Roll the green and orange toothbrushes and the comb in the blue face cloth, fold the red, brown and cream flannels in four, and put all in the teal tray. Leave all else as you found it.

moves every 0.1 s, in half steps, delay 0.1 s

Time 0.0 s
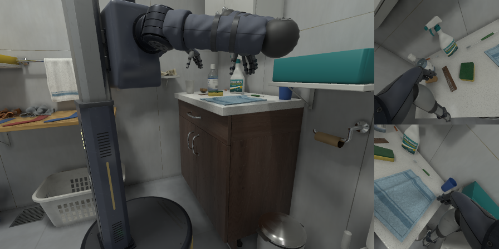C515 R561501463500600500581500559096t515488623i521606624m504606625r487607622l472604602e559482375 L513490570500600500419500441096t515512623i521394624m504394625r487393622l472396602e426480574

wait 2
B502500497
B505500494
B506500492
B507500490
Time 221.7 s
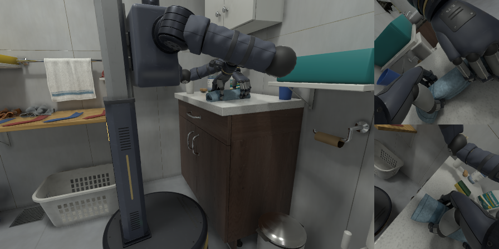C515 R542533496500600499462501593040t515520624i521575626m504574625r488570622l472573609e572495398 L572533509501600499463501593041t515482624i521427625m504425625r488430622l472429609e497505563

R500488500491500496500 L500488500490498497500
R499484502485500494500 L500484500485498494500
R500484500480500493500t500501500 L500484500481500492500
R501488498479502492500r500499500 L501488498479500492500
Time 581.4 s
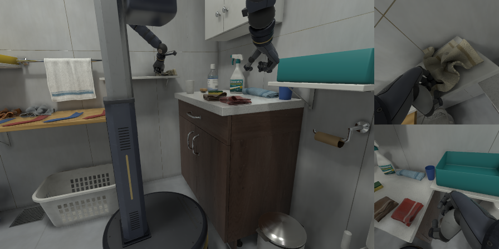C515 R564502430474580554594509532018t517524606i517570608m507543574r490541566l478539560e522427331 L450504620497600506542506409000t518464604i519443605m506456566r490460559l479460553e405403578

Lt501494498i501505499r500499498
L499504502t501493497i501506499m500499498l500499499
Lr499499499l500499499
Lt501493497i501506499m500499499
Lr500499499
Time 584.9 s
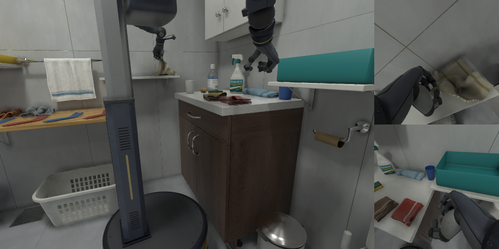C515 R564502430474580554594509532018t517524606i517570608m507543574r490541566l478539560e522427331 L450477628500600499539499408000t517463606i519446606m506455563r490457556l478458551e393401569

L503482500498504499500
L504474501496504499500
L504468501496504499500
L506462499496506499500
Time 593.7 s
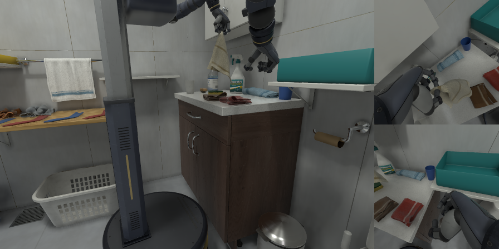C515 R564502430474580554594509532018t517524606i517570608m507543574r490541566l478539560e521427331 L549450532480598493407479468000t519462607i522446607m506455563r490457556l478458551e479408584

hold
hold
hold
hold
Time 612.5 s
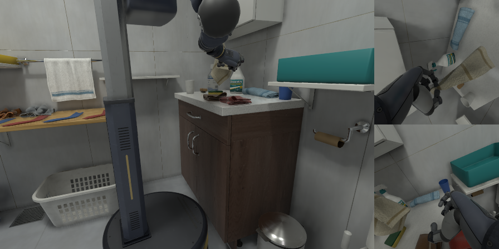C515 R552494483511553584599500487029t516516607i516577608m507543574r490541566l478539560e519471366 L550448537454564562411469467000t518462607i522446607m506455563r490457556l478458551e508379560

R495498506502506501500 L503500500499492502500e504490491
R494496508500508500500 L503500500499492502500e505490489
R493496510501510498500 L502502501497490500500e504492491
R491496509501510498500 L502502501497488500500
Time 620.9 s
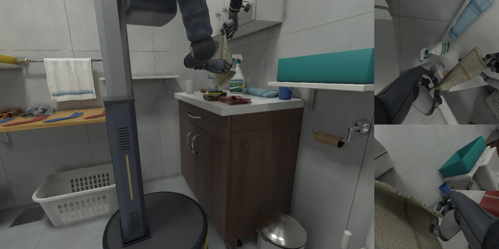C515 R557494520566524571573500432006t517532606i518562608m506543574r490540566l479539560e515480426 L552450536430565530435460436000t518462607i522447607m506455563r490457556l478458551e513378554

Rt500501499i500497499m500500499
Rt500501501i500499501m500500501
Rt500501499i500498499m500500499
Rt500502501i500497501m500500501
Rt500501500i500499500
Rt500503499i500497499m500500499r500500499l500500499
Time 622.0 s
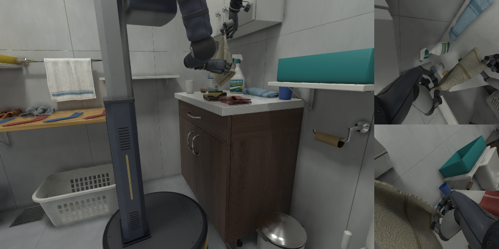C515 R557494520566524571573500432000t518538605i519554607m506543572r490541564l479539558e515480426 L552450536430565530435460436000t518462607i522447607m506455563r490457556l478458551e513378554

Rm500500497r500500497l501501497
Rt501507497i501493497m500500497r500500497
Rm500500497r500500497l501501498
Rm500500497r500500497l500500498
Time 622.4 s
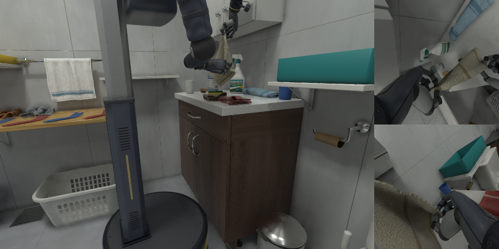C515 R557494520566524571573500432000t518538605i519554607m506544568r490541560l479540555e515480426 L552450536430565530435460436000t518462607i522447607m506455563r490457556l478458551e513378554

Rt500508496i501492496m500500497l500500498
Rm500500497r500501497l500500498
Rm500500497l500501498
Rm500501498
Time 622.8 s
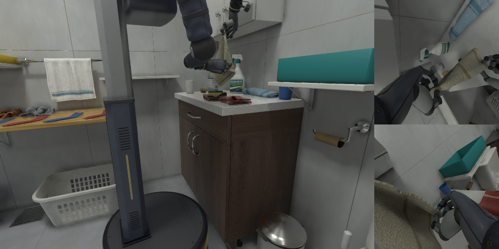C515 R557494520566524571573500432000t518538605i519554607m506544564r490541557l479540552e515480426 L552450536430565530435460436000t518462607i522447607m506455563r490457556l478458551e513378554

Rm500501498r499501499
Rl500501499
Rr499501499
Rr500501499
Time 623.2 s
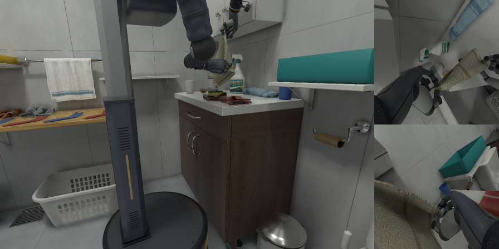C515 R557494520566524571573500432000t518538605i519554607m506545563r490542556l478542551e515480426 L552450536430565530435460436000t518462607i522447607m506455563r490457556l478458551e513378554

hold
hold
hold
hold
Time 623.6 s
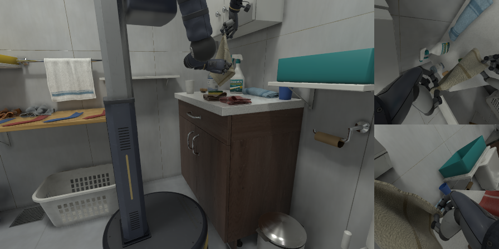C515 R557494520566524571573500432000t518538605i519554607m506545563r490543556l478542551e515480426 L552450536430565530435460436000t518462607i522447607m506455563r490457556l478458551e513378554

hold
hold
hold
hold
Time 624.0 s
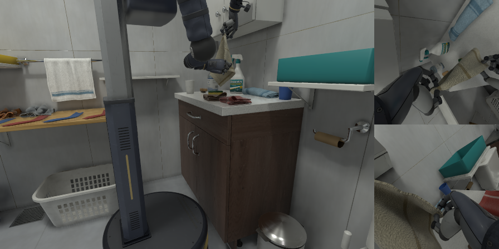C515 R557494520566524571573500432000t518538605i519554607m506545563r490543556l478542551e515480426 L552450536430565530435460436000t518462607i522447607m506455563r490457556l478458551e513378554

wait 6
R501498498
R501496496497498500500e514496495 L500500500498500499500
R503494492494496501500e519496487 L502500501495500496500
R507492487492494501500 L502500501493502493500
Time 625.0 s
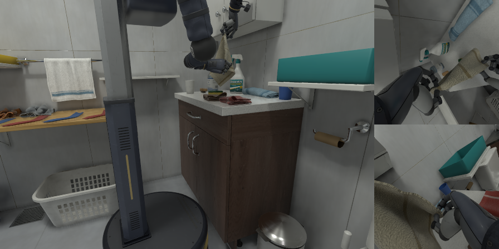C515 R557494519566526571574499432000t518538605i519554607m506545563r490543556l478542551e518479425 L552450536431566530434460436000t518462607i522447607m506455563r490457556l478458551e512378555

R509490484490492503500 L502502501491504491500
R510486483489488502500 L500502503490504490500
R512484479486486502500 L500502503488504486500
R515484476483486503500 L502502504488504486500
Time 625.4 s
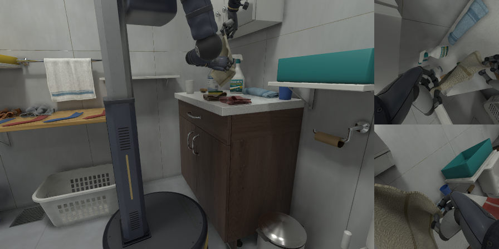C515 R559492516560533573579495438000t518538605i519554607m506545563r490543556l478542551e522479418 L553451536436573527430460441000t518462607i522447607m506455563r490457556l478458551e508378559

R515482476483488503500 L502502504488504486500
R515482476483488503500 L503504502487504488500
R514482478483486503500 L503506502487504488500
R514482478483486503500e536486467 L502506504488504486500
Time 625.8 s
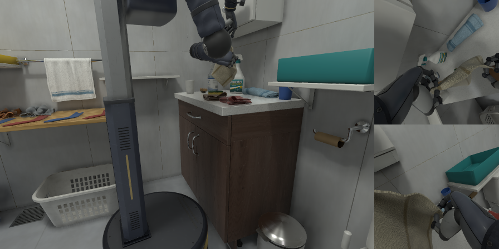C515 R562488511551544574584490447000t518538605i519554607m506545563r490543556l478542551e528478410 L554452537445581521424462447000t518462607i522447607m506455563r490457556l478458551e503379565

R514480478483486503500 L502506504488504486500
R515482479484486506500 L502508504488504486500
R514480481484486506500 L502510504489506487500
R513480482483486503500 L502508504489504487500e475502521
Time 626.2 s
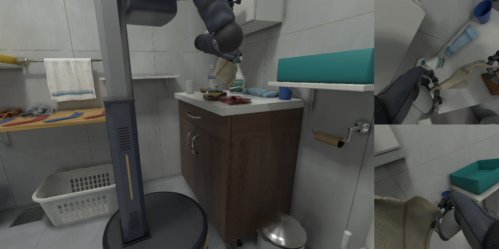C515 R565484506542555573590487459000t518538605i519554607m506545563r490543556l478542551e535474403 L555454537455588515419466453000t518462607i522447607m506455563r490457556l478458551e498381571

R513478482483486503500 L502510504488504489500
R512480484483486503500 L502510504488504489500
R512480487483486503500 L502510504488504489500
R511482488483486503500 L502510504489504487500
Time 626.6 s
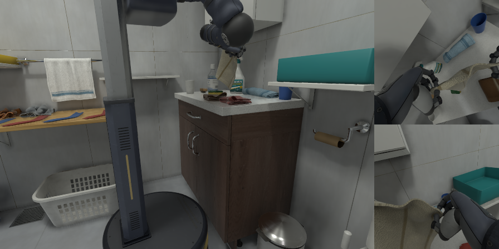C515 R568480502531566568595484472000t518538605i519554607m506545563r490543556l478542551e541470399 L556457538464593508414470459000t518462607i522447607m506455563r490457556l478458551e492383575

R513482489484486506500 L503512502489504487500
R511482491484486506500 L503512502490504490500
R510482490483486503500 L500512503490504490500
R510484493483486503500e531472495 L500514503491504489500
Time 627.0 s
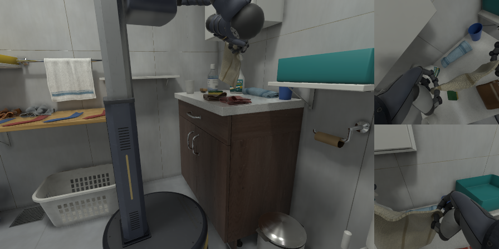C515 R570477500523574563597484483000t518538605i519554607m506545563r490543556l478542551e547465396 L557459538471596502411474464000t518462607i522447607m506455563r490457556l478458551e488386579

R509486494483488503500t500509496 L502514504491502489500
R508486496483486503500 L502514504490502490500
R508488496484486506500 L503516502490504490500
R510490497484486506500 L502516504491504491500
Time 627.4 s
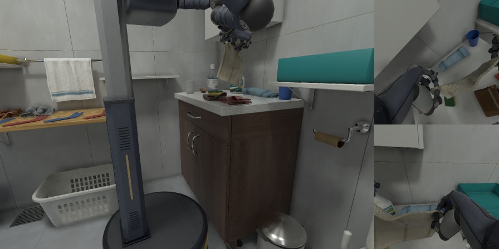C515 R571474498514583554599485497000t518538606i519554607m506545563r490543556l478542551e553459396 L558463539480598495408479468000t518462607i522447607m506455563r490457556l478458551e483390582

R510492497483486503500 L502516504491504491500
R507494497483486503500 L503516502491502491500
R506496499482486504500 L503516502491502491500
R507498500482486504500 L502518504493502493500
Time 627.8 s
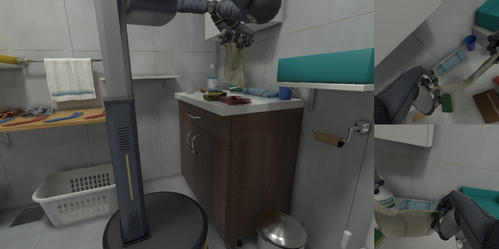C515 R573473497506590544599488509000t518538606i519554607m506545563r490543556l478542551e557455397 L559467539486598489406483471000t518462607i522447607m506455563r490457556l478458551e479394584

R507498500483486503500 L502518504493502493500
R507500500485486504500 L502520504493502493500
R506502499485486504500 L502520504493502493500
R506502499483486503500 L503520502495504494500
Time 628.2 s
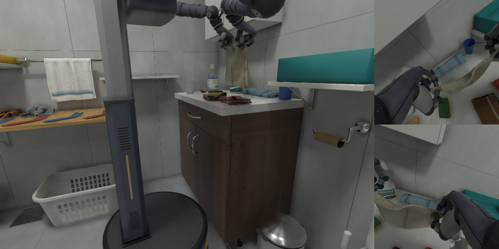C515 R574473497500594534598492519000t518538606i519554607m506545563r490543556l478542551e560451398 L560471540490598485405486473000t518462607i522446607m506455563r490457556l478458551e476398585

R506504502483486503500e516478512 L503518502495502494500e493508503
R506506502483488503500i502491495 L502520504495502494500
R504510501482488504500 L502520504495502494500
R504512501484486506500 L500522503496502495500
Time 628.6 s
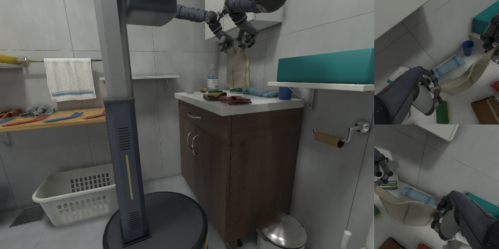C515 R575475497496598521595498530000t519539606i521554607m506545563r490543556l478542551e563447401 L560475540494598481403490476000t518462607i522446607m506455563r490457556l478458551e475400586

R504512501485486504500 L503520502498502496500
R504510501486488502500 L502518501497500498500
R504508501489490502500 L502514501497500498500
R502506501492492501500 L502512501
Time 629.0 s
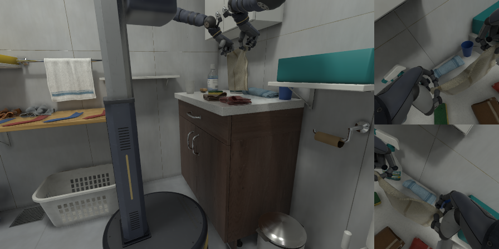C515 R576477497491599509592504539000t519539606i522553607m506545563r490543556l478542551e565445403 L561479541497598479403492477000t518462607i522446607m506455563r490457556l478458551e474403586

R502506501494496501500 L502508501500500497500
R500504500497498500500
L500500500
hold
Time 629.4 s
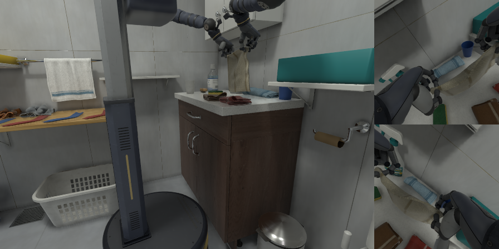C515 R576478497490599505591507542000t519539606i522553607m506545563r490543556l478542551e565444404 L561481541498598478403493477000t518462607i522446607m506455563r490457556l478458551e474404586

hold
hold
hold
hold
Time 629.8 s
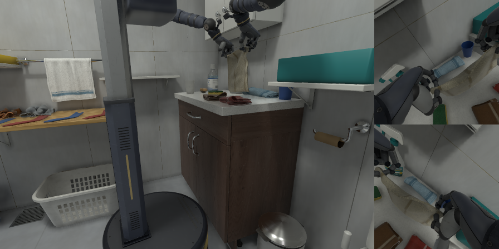C515 R576478497490599506591506542000t519539606i522553607m506545563r490543556l478542551e565444404 L561481541498598478403493477000t518462607i522446607m506455563r490457556l478458551e474404586

hold
hold
hold
hold
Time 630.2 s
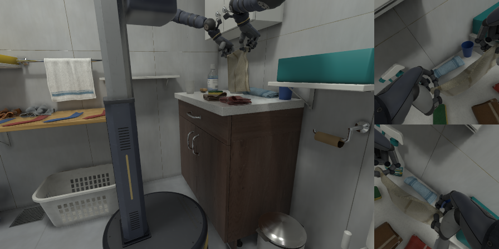C515 R576478497490599506591506542000t519539606i522553607m506545563r490543556l478542551e565444404 L561481541498598478403493477000t518462607i522446607m506455563r490457556l478458551e474404586

R500502500 L500502500
R503506500 L500506500
R504514498 L501512498
R504520498 L503518500
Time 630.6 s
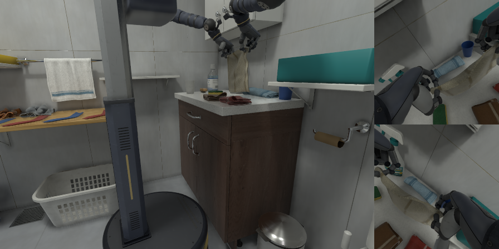C515 R577479497491599506591506542000t519539606i522553607m506545563r490543556l478542551e565445403 L561482541498598478403493477000t518462607i522446607m506455563r490457556l478458551e475405586

R507522497 L504522501500502500500
R508524499 L506522502
R510524500 L508524503
R512524501 L510522503500500497500
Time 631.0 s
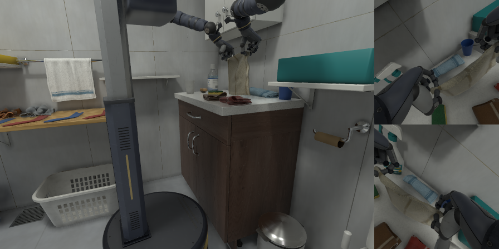C515 R578485496490599505591507542000t519539606i522553607m506545563r490543556l478542551e564447403 L562487541498598478403493478000t518462607i522446607m506455563r490457556l478458551e476407585

R513522502501498498500 L512520504501500496500e511508495
R515522503501498496500e501500498 L515520503
R518520503 L516520504500500497500
R521518505502500497500 L516520504500500497500
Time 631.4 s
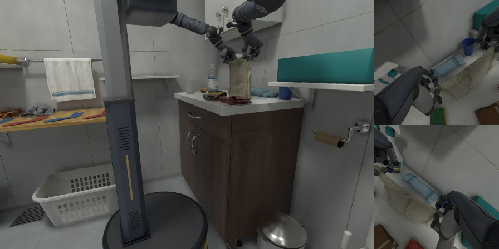C515 R581490497492600506590505542000t519539606i522553607m506545563r490543556l478542551e563447402 L566491542499598478403495478000t518462607i522446607m506455563r490457556l478458551e479410584

R521518505 L521518505502500497500
R521518505501500498500 L521518505502500497500
R521518505502500497500 L521518505501500496500
R521518505 L521518505501500496500
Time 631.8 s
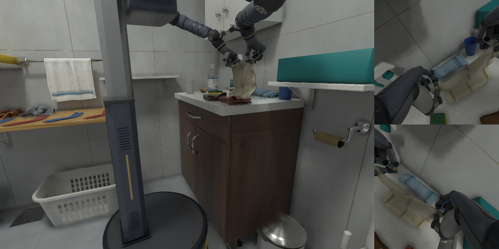C515 R587494498494600507591503542000t519539606i522553607m506545563r490543556l478542551e563448403 L571496544502598479402497478000t518462607i522446607m506455563r490457556l478458551e482413583

R521518505502500497500 L520518507
R521518505502500497500 L520516507501500496500
R521518505501500496500 L521518505
R523518506 L521518505500500497500
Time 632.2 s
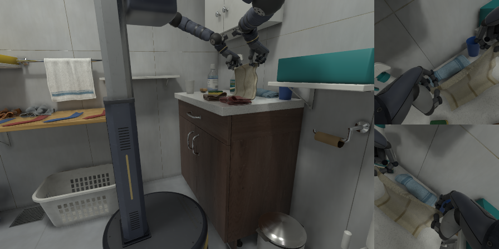C515 R591498499496600508591501542000t519539606i522553607m506545563r490543556l478542551e562449404 L575500545504598480402500478000t518462607i522446607m506455563r490457556l478458551e485416581

R523518506501500498500 L521518505501500496500
R521518505502500497500 L521518505
R521518505 L521518508
R521518505 L521518505502500497500
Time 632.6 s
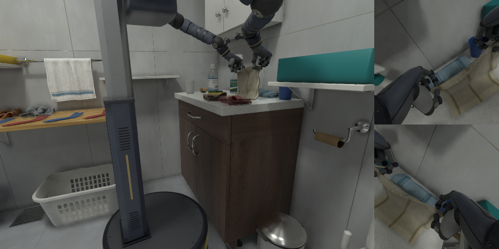C515 R596502501498600509590498543000t519539606i522553607m506545563r490543556l478542551e562450406 L580504546506598480402502478000t518462607i522446607m506455563r490457556l478458551e489418578

R523516506502502497500 L521518505
R523516506 L521518505500498497500e521508485
R523518506502500497500 L521516508500500497500e521506485
R523518506 L523516506501500496500e515512486
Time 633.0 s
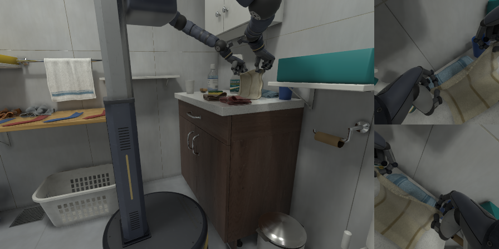C515 R601506502499600510591497542000t519539606i522553607m506545563r490543556l478542551e561451409 L585508548508598480403503478000t518462607i522446607m506455563r490457556l478458551e493421575

R521518505500500497500 L521518505
R520516507501500496500 L519518504502500497500
R518516506 L518516506
R516514504501500498500 L516514504500500497500
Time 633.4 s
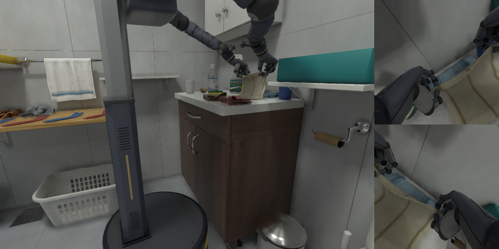C515 R606510504502599510591494542000t519539606i522553607m506545563r490543556l478542551e560451412 L590512549510598481403506478000t518462607i522446607m506455563r490457556l478458551e496424572

R512508504 L512508504
R507504500501500498500 L506506502
hold
hold
